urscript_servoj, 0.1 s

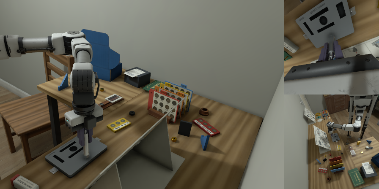R joints -7 93 90 103 87 89 149, 599 -353 91, 0 0 -100, 91 42 0, 17. Torso joints 620. Base. Camera 552 -963 606, 32 82 -48, 95 -31 9
servoj([-0.1208, 1.6241, 1.5782, 1.7967, 1.5202, 1.5523, 2.6044])
rq_move(215)
set_torso([0.620])
set_base([0.000, 0.000, 0.0000])

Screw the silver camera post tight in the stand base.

rq_move(180)
